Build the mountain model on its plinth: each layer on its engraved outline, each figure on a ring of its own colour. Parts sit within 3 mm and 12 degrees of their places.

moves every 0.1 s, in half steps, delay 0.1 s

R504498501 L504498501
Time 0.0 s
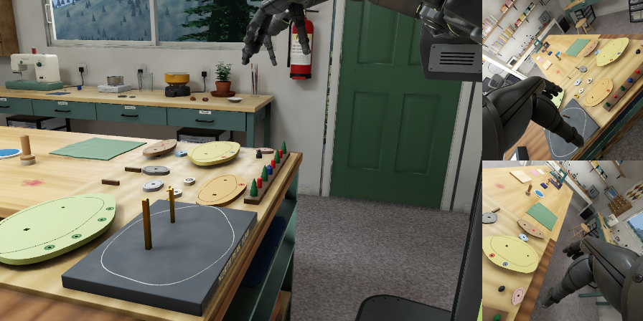C518 R520520559500600500412500547081t513490603i518589604m503590605r489590602l476588586e599459594 L522507436500600500588500453081t513510603i518411604m503410605r489410602l476412586e599497391

hold
L502502501503500500500
L498506503506500499500
L495512504510500497500e492514504
L492518507514500495500e491522506
L487526510518500493500e487530508
L484534515520500493500e484534511
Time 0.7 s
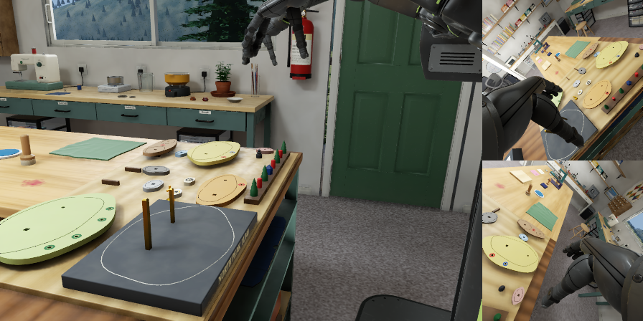C518 R520520559500600500412500547081t513490603i518589604m503590605r489590602l476588586e599459594 L521509437502600505588501453081t513510603i518411604m503410605r489410602l476412586e598499391

L480538520524500491500e480538513
L477544528526502489500e475542517
L474548535530504487500e470546520
L470552547532504487500e464548525
L467552558532506487500e461548529
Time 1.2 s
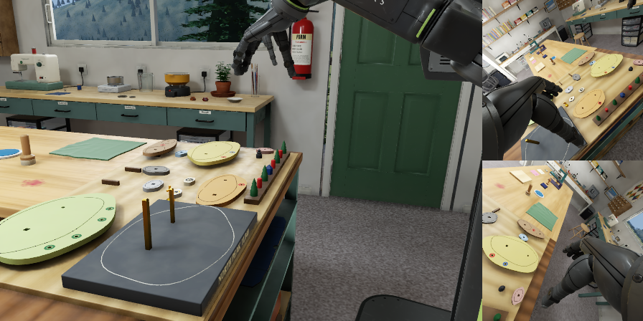C518 R520520558500600500412500547081t513490603i518589604m503590605r489590602l476588586e599459594 L516518442510597523588502452081t513510603i518411604m503410605r489410602l476412586e594507394

L464554568532508487500e451548536
L462552581532510487500e445546541
L461550593531510485500e439542545
L459546602528512486500e436534549
L460542610525512486500e431528553
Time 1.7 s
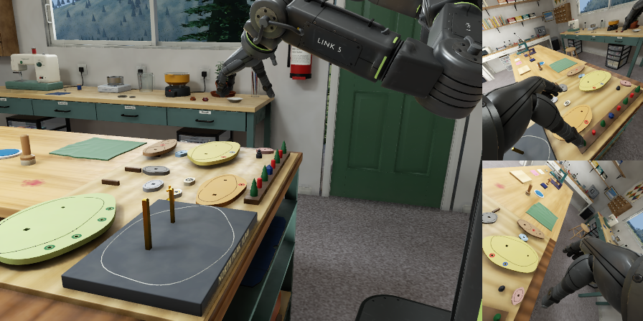C518 R520520558500600500412500547081t513490603i518589604m503590605r489590602l476588586e599459594 L508530458523587544585504448081t513510603i518411604m503410605r489410602l476412586e583517402

L461536616523514490500e427518558
L463528617517514490500e426510560
L464522615512514494500e423496560
L465516611506512495500e426486560
L464510603501512498500e427474558
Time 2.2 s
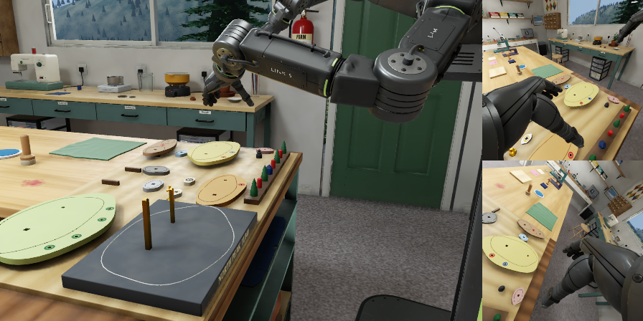C518 R520520559500600500412500547081t513490603i518589604m503590605r489590602l476588586e599459594 L499537482537577552579504439081t513510603i518411604m503410605r489410602l476412586e567520414

L464504593497510500500e431464556
L462500579493506502500e436456552
L459494562488504506500e443446547
L455488547486500509500e448442543
L452484531483498512500e454436538
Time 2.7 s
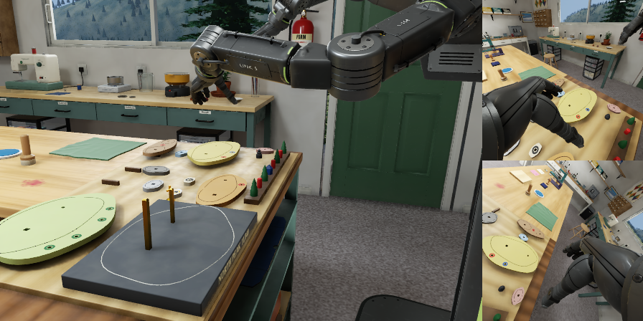C518 R520520559500600500412500547081t513490603i518589604m503590605r489590602l476588586e599459594 L491539501542578547574501433081t513510603i518411604m503410605r489410602l476412586e553512426

L450480517483496512500e462434534
L449474502482494514500e469434529
L448470489481492516500e475436524
L449468482482490517500e481438518
L452466477484490515500e484446518
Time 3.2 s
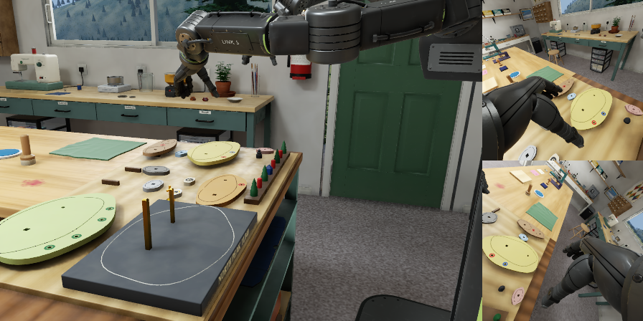C518 R520520559500600500412500547081t513490603i518589604m503590605r489590602l476588586e599459594 L479536504534586538575499434081t513510603i518411604m503410605r489410602l476412586e545499432

L456464472486490515500e490452513
L463466473488490513500e492460511
L469470475489492512500e496468509
L476474479491492508500e493472510
L485480484494494508500e495482506
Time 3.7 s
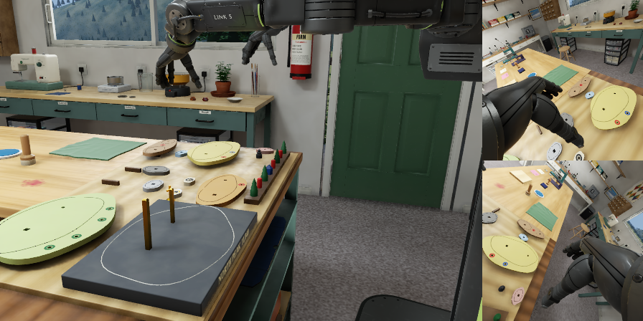C518 R520520559500600500412500547081t513490603i518589604m503590605r489590602l476588586e599459594 L469529499523592531580500440081t513510603i518411604m503410605r489410602l476412586e543488434

Le498488506
hold
L503496500
hold
hold
hold
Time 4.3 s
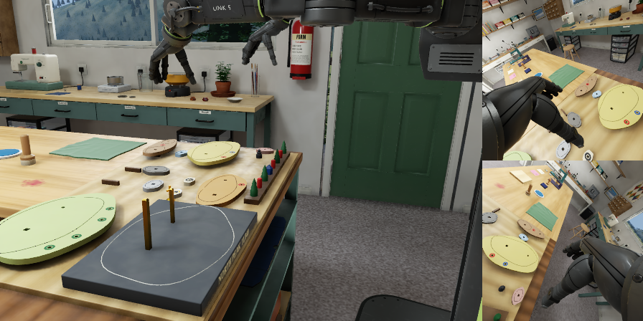C518 R520520559500600500412500547081t513490603i518589604m503590605r489590602l476588586e599459594 L466527496519594529581502442081t513510603i518411604m503410605r489410602l476412586e543486434

hold
hold
L506496502
hold
L506496502
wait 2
L504498501
Li499500500m500507500r500502500
Li497500500m500525495r500521501l501508504
Li496500500m501545478r501546487l503534504
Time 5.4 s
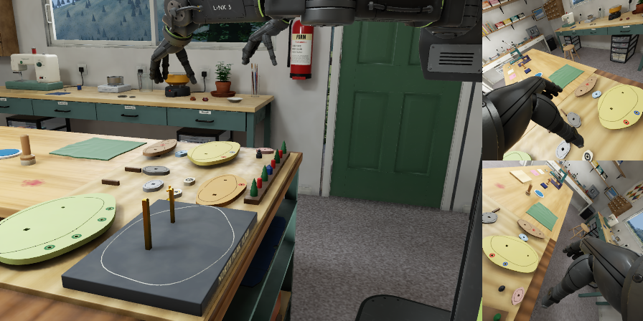C518 R520520559500600500412500547081t513490603i518589604m503590605r489590602l476588586e599459594 L467527496519594529581502442081t513510603i518411604m503412605r489410602l476412586e543486434

Li496500500m502544461r502551465l506553487
Lm501528463r502535454l505545465
Lm500509481r501513466l503523463
Lm501502492r501502488l500503477
Lr500500498l500500493
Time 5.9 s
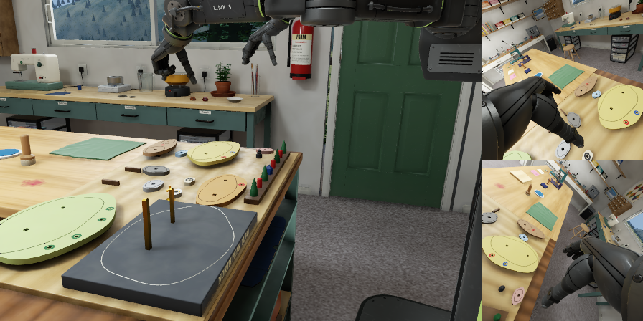C518 R520520559500600500412500547081t513490603i518589604m503590605r489590602l476588586e599459594 L467527496519594529581502442061t513511603i513412604m505463566r491466560l482468560e543486434

Lr500500498
Ri499500500m500493500r500498500 Ll501500497
Ri497500500m500474495r500479500l501492504 Ll501500498
Ri496500500m501455478r501453487l503466504
Ri496500500m502456461r502449465l506447486 Ll500500499
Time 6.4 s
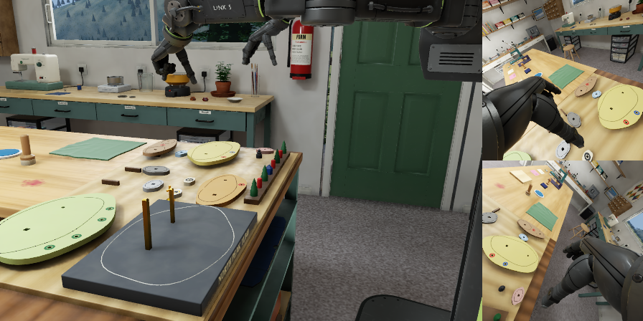C518 R520520559500600500412500547081t513490603i517589604m503581605r489585603l477587586e599459594 L467527496519594529581502442060t513511603i513412604m506463563r492467556l482467551e543486434

Rm501473463r502466454l505455465
Rr501489468l503477463
Rr501499485l500497477
Rl500500493
Rm500500499r500500498
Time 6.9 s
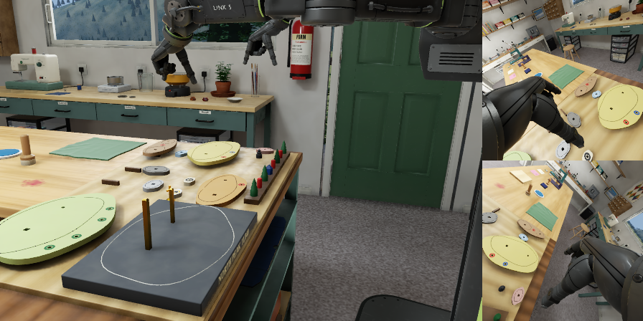C518 R520520559500600500412500547060t513489603i513588604m505537563r491534558l482532554e599459594 L467527496519594529581502442060t513511603i513412604m506463563r492467556l482467550e543486434

Rr500500498l501500497 B502505501
B504512503
B507520506
Rl500500499 B510528508
R496500495 B513535510
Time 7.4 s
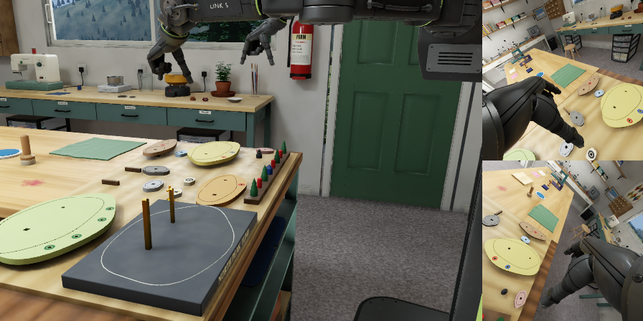C518 R516519555500600500411500546060t513489603i513588604m505537563r492534555l482533550e594459590 L464526492518594529582502443060t513511603i513412604m506463563r492467556l482467550e540486430

B515542512
B516547513
B517551514
B519555515
B520557516
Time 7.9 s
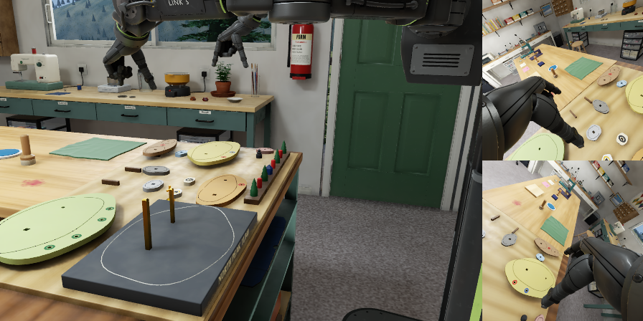C518 R495520530500600500409500542060t513489603i513588604m505537563r492534555l482533550e572459570 L446527465517594530585502447060t513511603i513412604m506463563r492467556l482467550e525486407

B520558516
B520559517
B520558516
B519555515
B518552515
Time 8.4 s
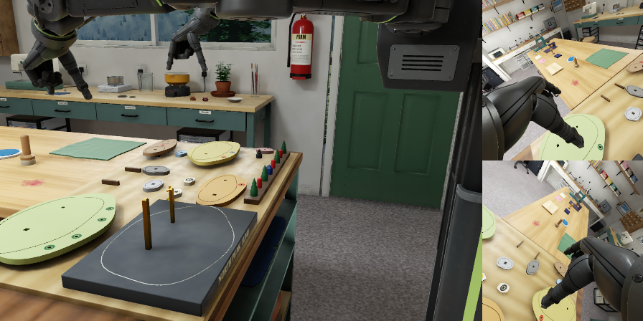C518 R469520497500600500407500536060t513489603i513588604m505537563r492534555l482533550e544459542 L424527429515594531588502452060t513511603i513412604m506463563r492467556l482467550e507486376

B516548514
B515542512
B513536510
B510529508
B508522506
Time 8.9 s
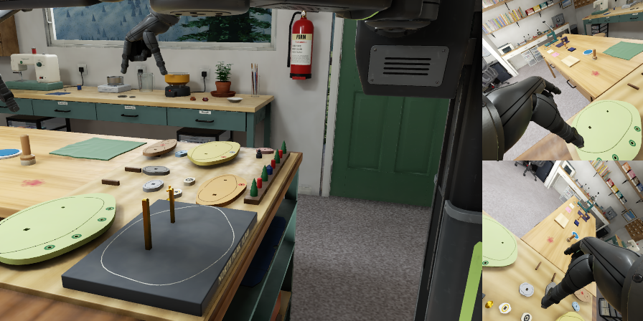C518 R450520469500600500405500532060t513489603i513588604m505537563r492534555l482533550e523459518 L409527399514594532590502456060t513511603i513412604m506463563r492467556l482467550e494485350

B505514504
hold
hold
hold
hold
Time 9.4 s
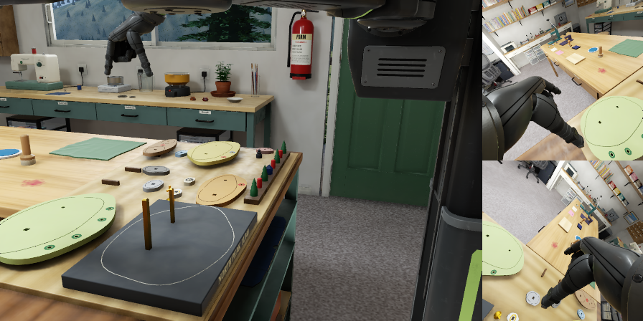C518 R446520462500600500405500530060t513489603i513588604m505537563r492534555l482533550e518459512 L405527391513594532590502457060t513511603i513412604m506463563r492467556l482467550e491485344

hold
hold
hold
hold
hold
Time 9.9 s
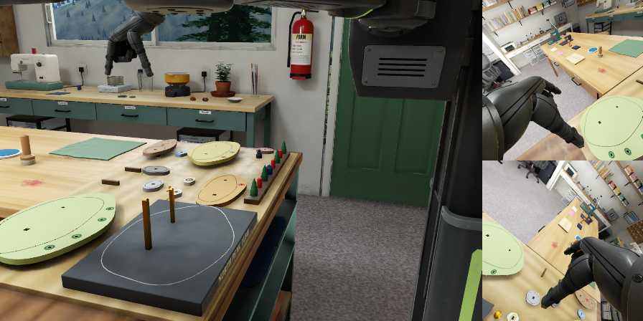C518 R446520462500600500405500530060t513489603i513588604m505537563r492534555l482533550e518459512 L405527391513594532590502457060t513511603i513412604m506463563r492467556l482467550e491486344

hold
hold
hold
R503502502 L504500501
R503512502e498516499 L503510502e496514505
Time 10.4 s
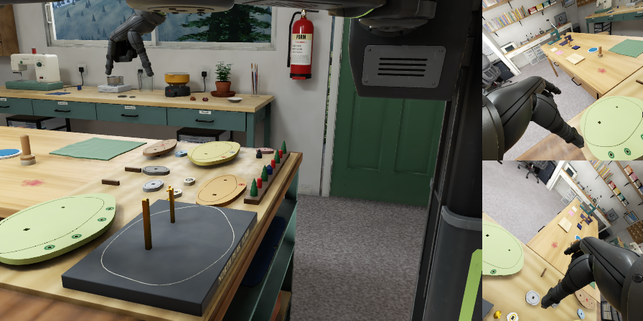C518 R446520462500600500405500530060t513489603i513588604m505537563r492534555l482533550e518459512 L405527392513594532590502457060t513511603i513412604m506463563r492467556l482467550e491486344

R503528502e498532499 L503526502e496532505
R504544501e497548498 L503544502e496546505
R502556501e497556498 L503556502e496554505
R502558501e497558498 L504558501e496556505
R503554502e497556498 L504554501e496554505
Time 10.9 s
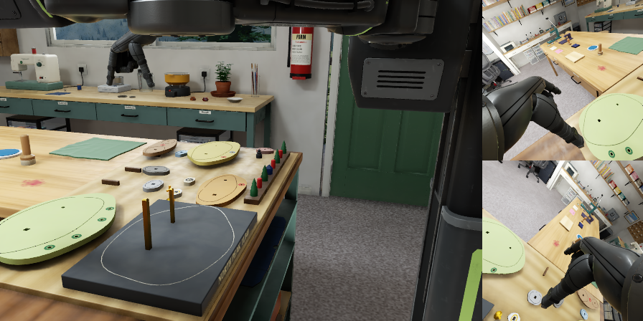C518 R446527462500600500405500530060t513489603i513588604m505537563r492534555l482533550e518466512 L405534392513594532590502457060t513511603i513412604m506463563r492467556l482467550e491492344

R504548501e498554499 L504548501e496552505
R504548501e498554499 L503548502e496552505
R504550501e498554496 L503548502e496552505
R503552502e498556496 L503550502e496554505
R502550501e500556497 L503548500e496554505
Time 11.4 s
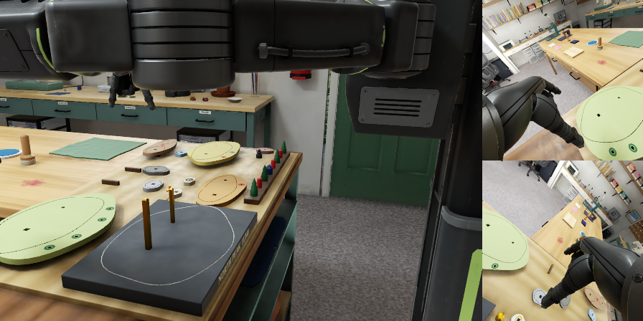C518 R446538462500600500405500530060t513489603i513588604m505537563r492534555l482533550e518477512 L405546392513594532590502457060t513511603i513412604m506463563r492467556l482467550e491503344

R502540501e500552497 L504540501e496552505
R503524502e500536497 L504524501
L503508502
hold
hold
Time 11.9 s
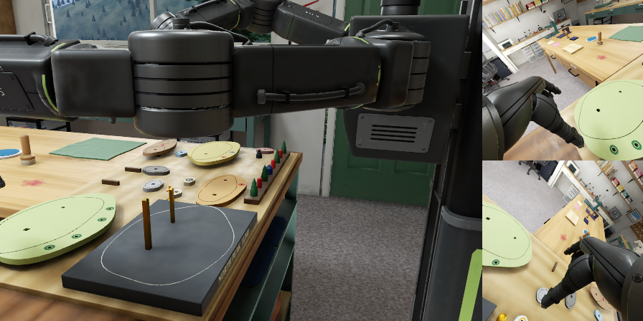C518 R446546462500600500405500530060t513489603i513588604m505537563r492534555l482533550e518486512 L405553392513594532590502457060t513511603i513412604m506463563r492467556l482467550e491512344

hold
R492500497493502502500t500501500i500499500 L503510500t500499500i500501500
R482502494485504506500t500506501i500493501 L504524498t500494501i500507501
R466512489476506512500t500512501i500488501 L502540497t500491501i500510501
R457528488469508515500t500515501i500490500 L502554497t500492501i500503500
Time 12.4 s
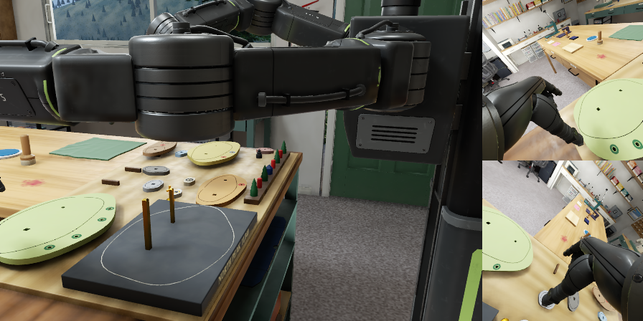C518 R444546461498600495405500532054t513493604i513581606m505537563r492534555l482533550e518486512 L405556391513594532590502457054t513507604i513419606m506463563r492467556l482467550e491513344

R451554486465510517500t500513501 L502562497t500494500
R452578487466510515500t500512500i500494499 L504566495t500495500i500501499
R461596489470508513500t500505500i500491500e480574493 L504562495t500494501i500504501m500500499r500500499
R473604493480506510500t500504500i500496500 L504556495t501479500i501521500m500500498r500500498l500500498
R486598495487502508500t500503500i500496500 L504546498t500497500i500502500m499500500r500499500l500500499
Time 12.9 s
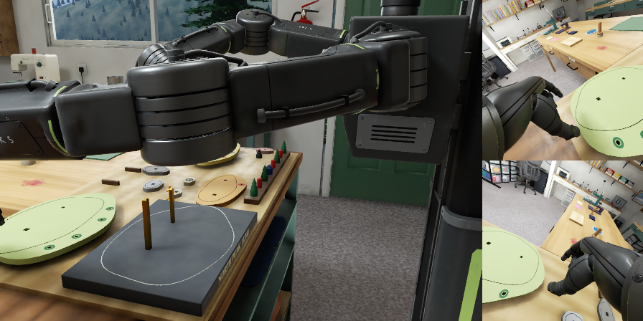C518 R433560458488596473408499538030t513510605i513568606m505537562r492534555l482533550e514499513 L405569390513594532590501457041t513497605i513423606m506463562r492467555l482467550e491519344

R495586496i500497500 L504538498t500485499i500514499m500500499r500499499l500500499
R500566500496500502500t500503500 L504528498t499503499i499497499m500500501r500500501l500500501
R502548501t500504499i500494499 L504522498t500507500i500494499
R503528502t501516497i501483496m500500498r500500498l500501498 Lt500513500i500488500
Rt500501500i500501500m501500500r500500501l500501500 L503504502500498500500i500491500
